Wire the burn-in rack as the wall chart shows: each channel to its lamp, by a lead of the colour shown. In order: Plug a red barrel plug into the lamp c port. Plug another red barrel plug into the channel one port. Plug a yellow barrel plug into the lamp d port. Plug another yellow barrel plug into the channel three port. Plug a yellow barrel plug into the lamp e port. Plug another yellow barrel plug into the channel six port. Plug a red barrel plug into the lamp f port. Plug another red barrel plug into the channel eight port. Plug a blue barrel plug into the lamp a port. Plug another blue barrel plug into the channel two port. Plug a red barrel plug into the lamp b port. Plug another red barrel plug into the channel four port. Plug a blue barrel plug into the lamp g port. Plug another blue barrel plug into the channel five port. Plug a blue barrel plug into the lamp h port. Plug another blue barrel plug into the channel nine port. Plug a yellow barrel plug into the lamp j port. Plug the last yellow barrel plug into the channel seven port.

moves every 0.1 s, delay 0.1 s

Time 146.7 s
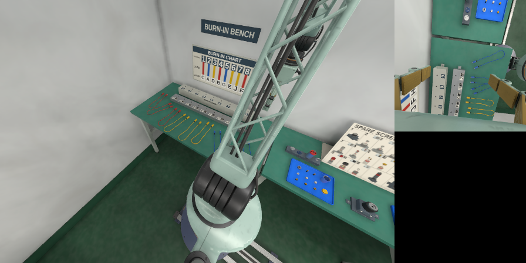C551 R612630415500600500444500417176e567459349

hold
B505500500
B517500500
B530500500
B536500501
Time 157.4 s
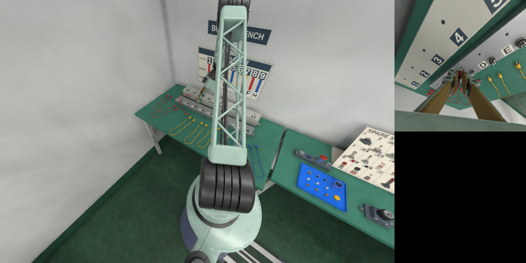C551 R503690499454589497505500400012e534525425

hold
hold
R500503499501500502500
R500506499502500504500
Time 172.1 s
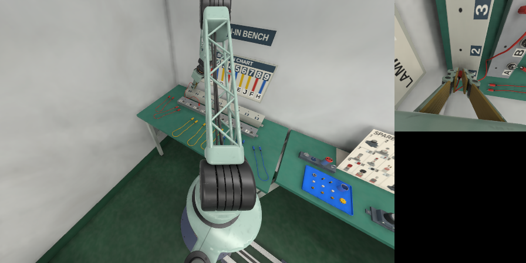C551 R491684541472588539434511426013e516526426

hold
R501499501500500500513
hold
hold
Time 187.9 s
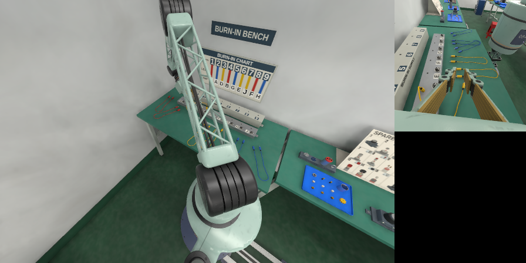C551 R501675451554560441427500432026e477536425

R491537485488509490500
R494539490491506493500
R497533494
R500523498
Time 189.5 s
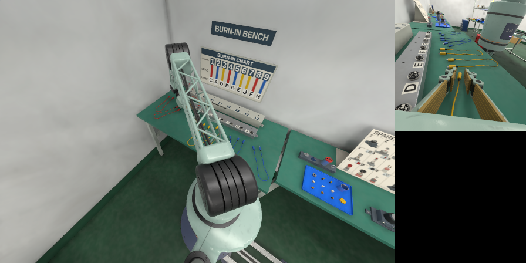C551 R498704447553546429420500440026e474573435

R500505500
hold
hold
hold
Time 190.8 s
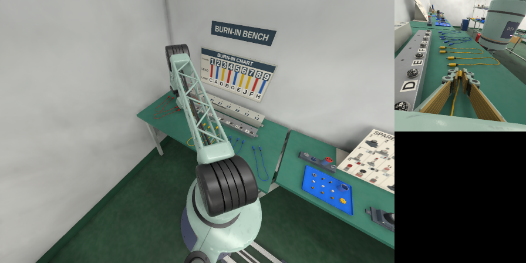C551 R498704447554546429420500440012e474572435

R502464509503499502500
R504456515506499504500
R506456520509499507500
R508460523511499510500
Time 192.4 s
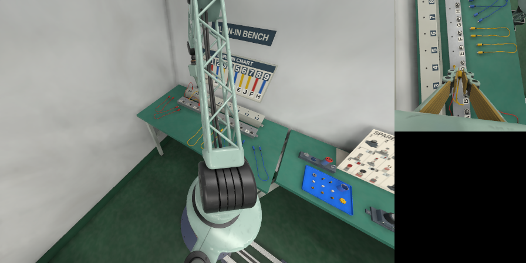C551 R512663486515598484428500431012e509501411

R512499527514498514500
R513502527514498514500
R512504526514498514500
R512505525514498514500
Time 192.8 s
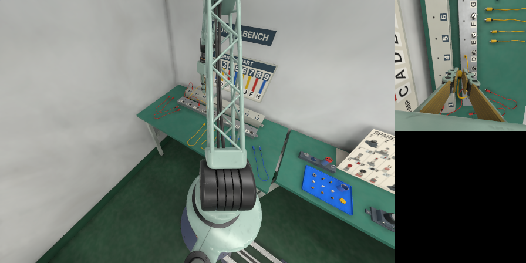C551 R517663498496600503430500428012e521498409

R512507522514498514500
R511509522513498514500
R511513522512499513500
R511517523511499512500
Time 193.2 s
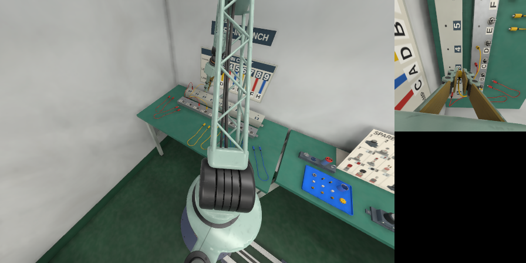C551 R522666508478595520432500426012e534501410

R509520521509499510500
R506522519507499507500
R503521512505500504500
R501518507503500502500
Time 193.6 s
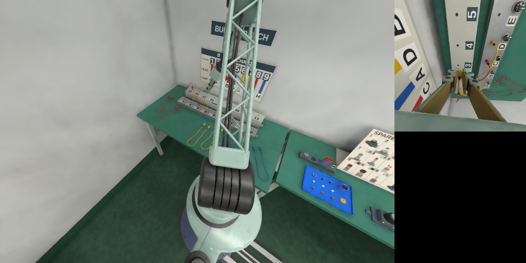C551 R526674516467590529434500425012e542510416

R499513503
R499509501
hold
hold
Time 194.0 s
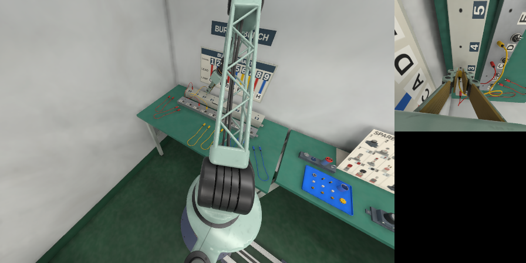C551 R526679518466589531434500425012e542513417

hold
R499503500501500500500
R500506500502500501500
R500507500
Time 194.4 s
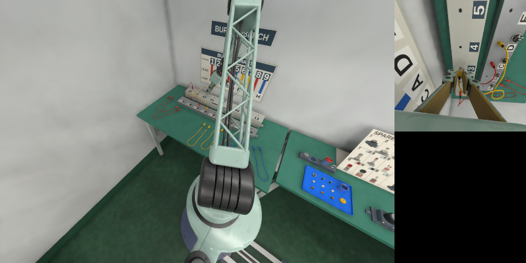C551 R526680518466589531434501425012e543514418

R500506500
R500506500
R500507499
R500509499
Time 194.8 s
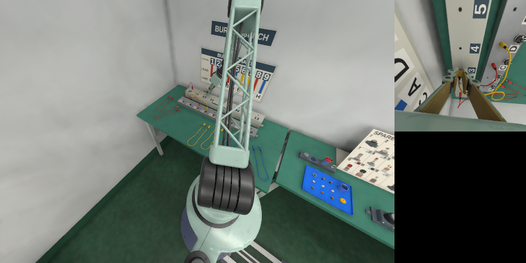C551 R526682518465588532434501425012e543516419

R500512500
R500512500
hold
R500504499
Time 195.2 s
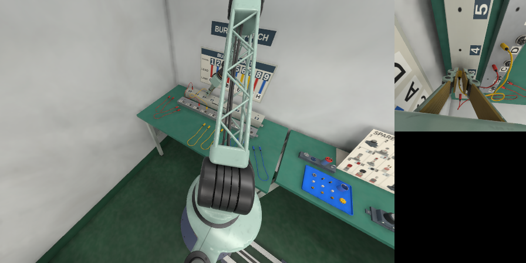C551 R526685518464587533434501425012e544517420

R500500500
R500499500
R500499500500500499500
hold
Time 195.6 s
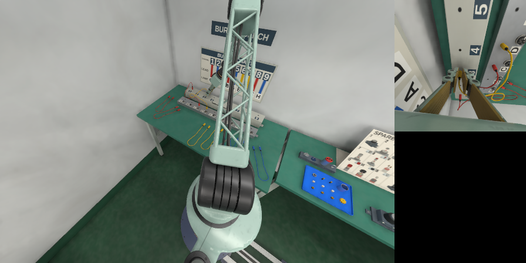C551 R526684518465588532434501425012e543517419

hold
R500499500499500500513
hold
hold
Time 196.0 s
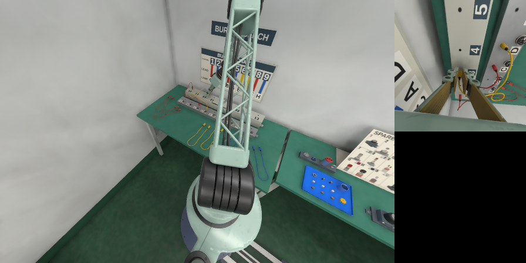C551 R526684518465588532434501425016e543516419

hold
R500499500
R502489499
R503476498
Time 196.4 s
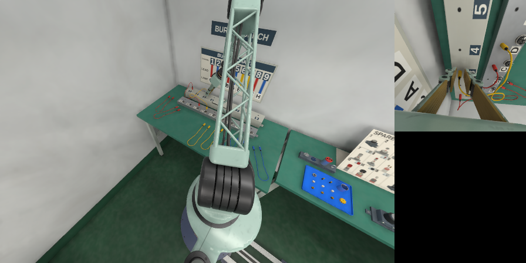C551 R526684517465588533433501425026e543515418

R504461496499500499500
R503454496497500497500
R501456497494499495500
R499463498492499492500
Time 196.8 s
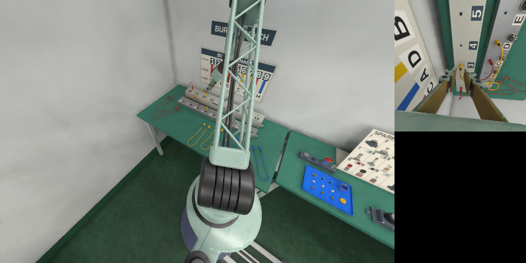C551 R528664516469590530433502425026e541503411

R497471499490500490500
R496473500489500488500
R495475500488500487500
R493477499487500486500
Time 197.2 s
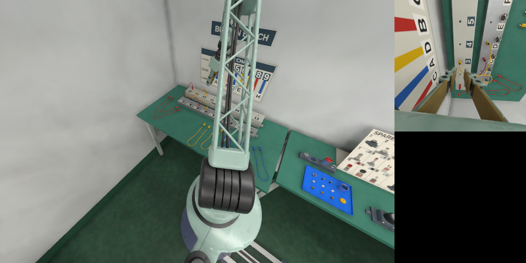C551 R526653516481596519434501425026e531498408

R491477498487499484500
R490479496486498484500
R487482494487497484500
R485485492487495484500
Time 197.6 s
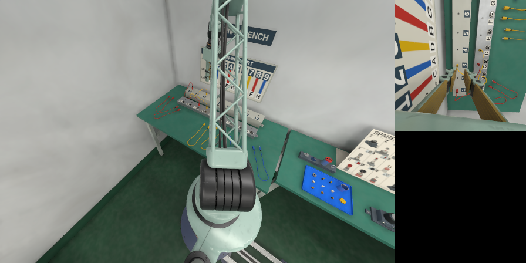C551 R522643514501600500436500424026e519501411

R482488490488493484500
R481492489488492484500
R481495487489491484500
R480498487490490484500
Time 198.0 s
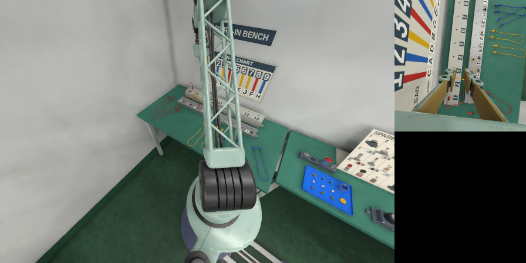C551 R514638509525596484446501416026e504508415

R480500487491489484500
R480500487492488485500
R480503486493488485500
R480504485493488485500
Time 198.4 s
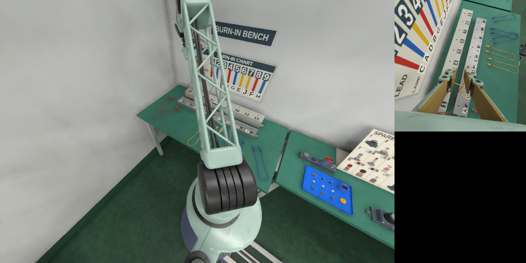C551 R507638504544588481459501409026e489512415

R480504485494487484500
R481505485495487484500
R481506483496488485500
R481507483496488485500
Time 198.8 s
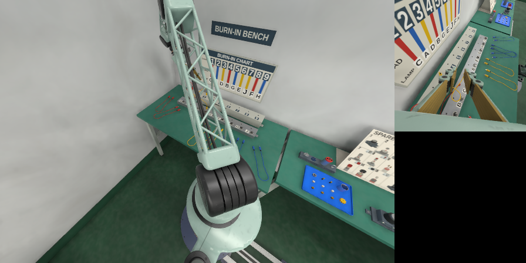C551 R499639497565575485477501403026e473515413

R481507483497487485500
R481507482498486485500
R481508479499486486500
R481509478500485488500
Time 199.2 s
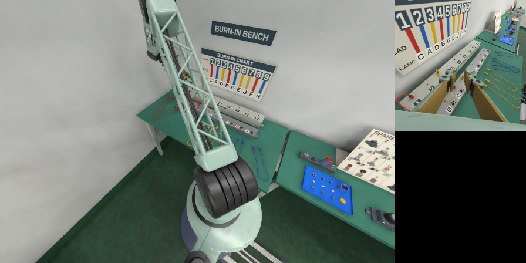C551 R491643489581559498497500400026e458517408

R481510477500484491500
R481511475500483493500
R484510478500485496500
R489507485500490498500
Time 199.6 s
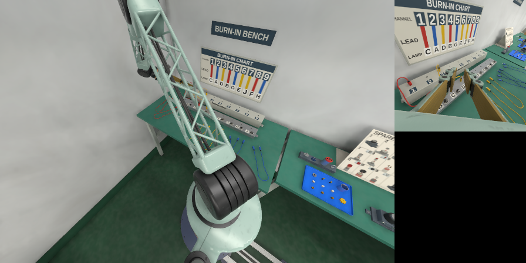C551 R483647479586547520522500403026e446514399

R495504492499496500500
R498502497499499501500
R500500500
hold
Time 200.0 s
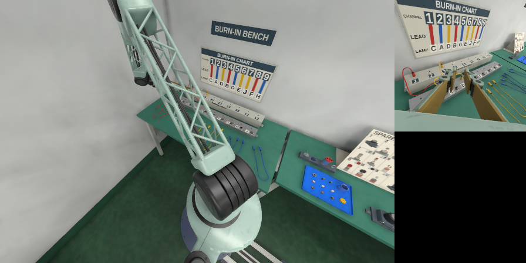C551 R480648476585546527530500405026e445512397

hold
hold
B499500500
B492500500
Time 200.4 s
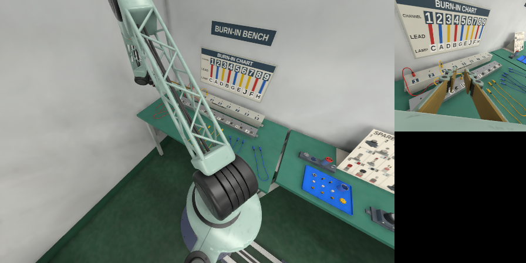C551 R481649476585546526529500404026e445512397

B480500500
B466500500
B455500500
B447500500
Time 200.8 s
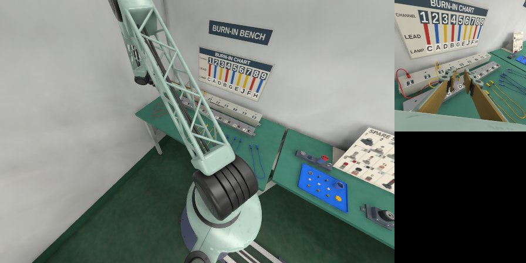C551 R481649476585546525529500404026e447513396

B444500499
B445500499
B450500500
B459500500
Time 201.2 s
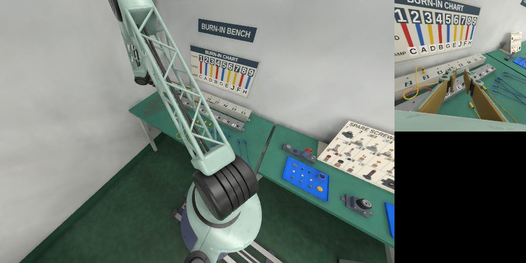C551 R481649476585546526529500404026e447512396

B471500500
B484500500
hold
hold
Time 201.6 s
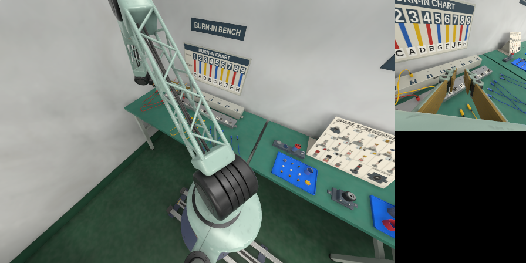C551 R481648476584547526530500404026e445512397

hold
hold
hold
hold
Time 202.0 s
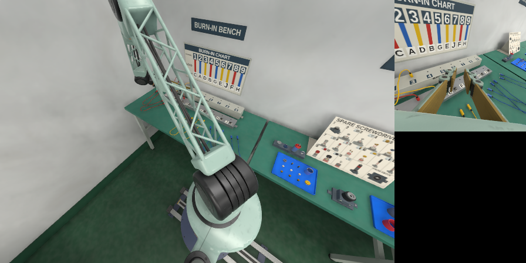C551 R481649476585547526529500404026e445512397

R497503495500496500500
R494507490500492500500
R491512485500487500500
R491517483500484500500
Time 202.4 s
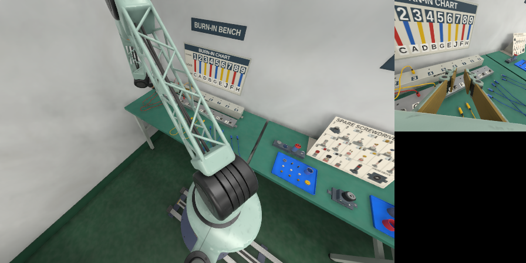C551 R478653471580546538543500410026e442510394

R492520482500483500500
R493522484500483501500
R495525487499483501500
R497528487499483501500
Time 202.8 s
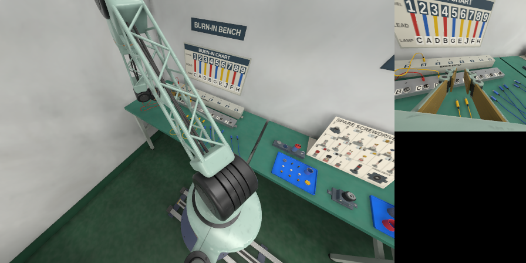C551 R475661466569545556563500422026e437510390

R497535487499484501500
R497540488499485501500
R497545492499489500500
R498547495499493500500
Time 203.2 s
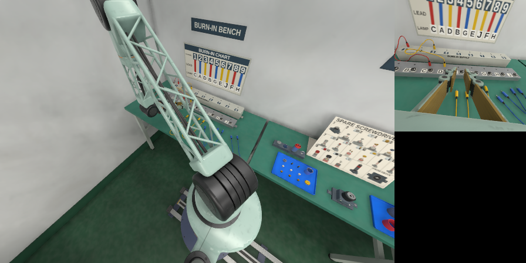C551 R474678461556546569578500437026e432522395

R499540498
R500529499499499501500
R500518500
R500511500
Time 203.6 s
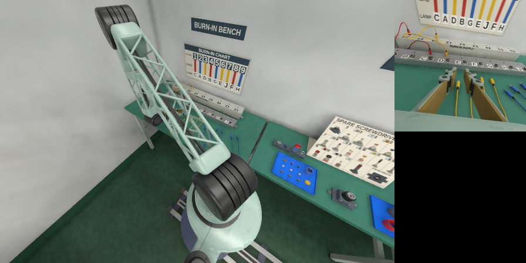C551 R474692460554546571580499439026e428535400

R500505500
hold
hold
hold
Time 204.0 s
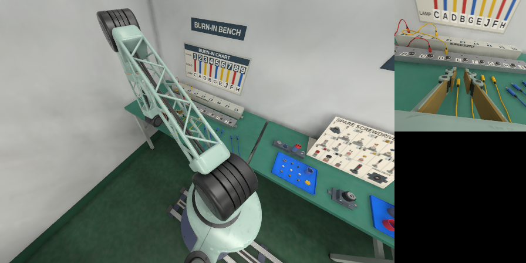C551 R474693460554546570580500440026e428536401

R500508500500499500500
R500516500500498500500
R500520500501498500500
R501518500501498500500
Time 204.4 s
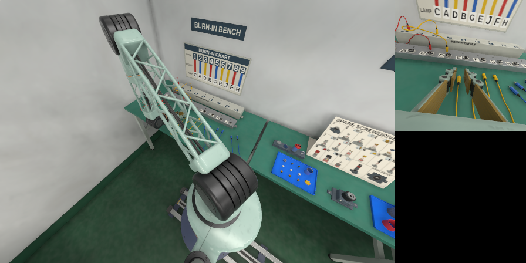C551 R474699460553546572581500441026e427542403

R500515500
R500511500
R500507500
R500505500
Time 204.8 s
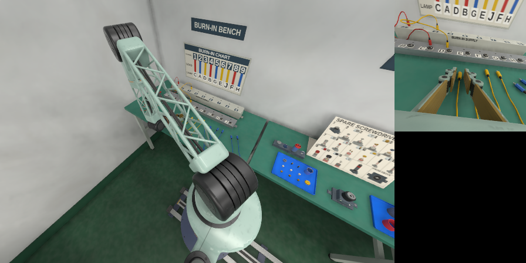C551 R474704460552546572581500442026e426548404

hold
hold
hold
hold
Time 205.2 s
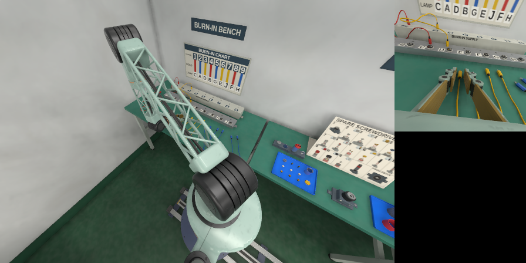C551 R474705460552546572582500442026e426548405

R500500500500500500474
hold
hold
hold
hold
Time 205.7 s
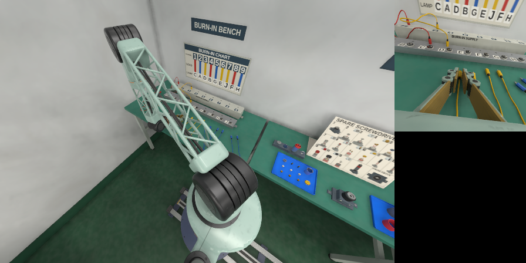C551 R474705460552546572581500442012e426548404

hold
R501494500
R501483501499501501500
R502472504497502503500
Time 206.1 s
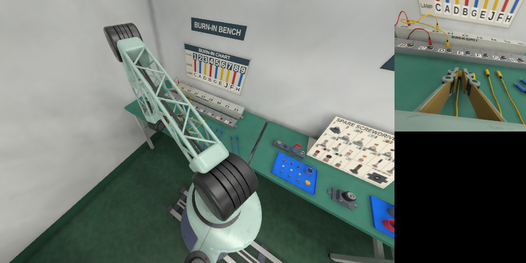C551 R474700460551547572581500442012e427544404

R504466508493505505500
R507465511490507507500
R507469513488509509500
R507475514487510511500
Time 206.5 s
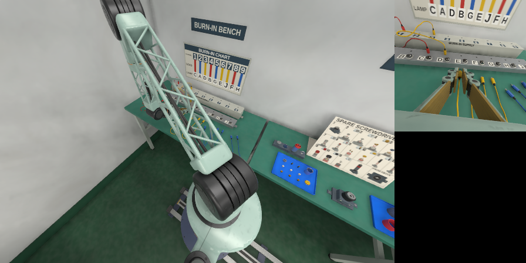C551 R477687464553559561576500435012e440520400

R507480514487510512500
R508482515488509513500
R509484515488509514500
R510485515489509514500
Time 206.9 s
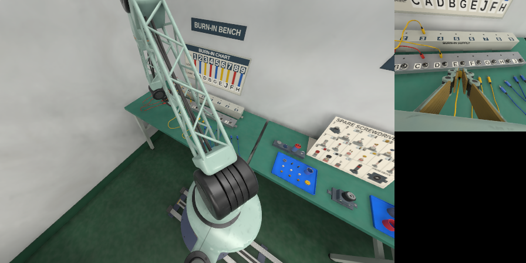C551 R480679470549577541565499424012e458504398

R510487515490509514500
R509490515491508514500
R510492514492508513500
R511493513492508513500
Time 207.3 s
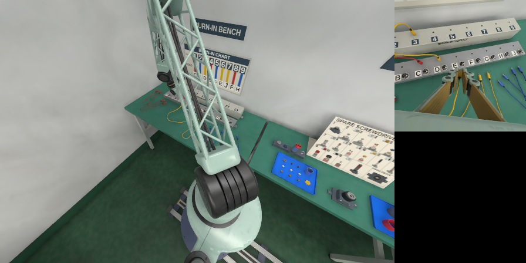C551 R484674476537590524555500416012e474497400

R512495513492508514500
R513497513492508514500
R513498513493508515500
R514499513493509516500
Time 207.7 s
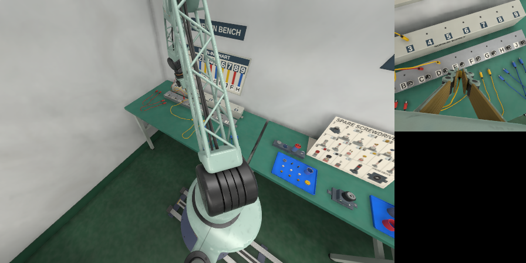C551 R489672482521597510544500410012e488496404

R515500513493509517500
R515502512494509517500
R515504511494510517500
R514505511495510518500
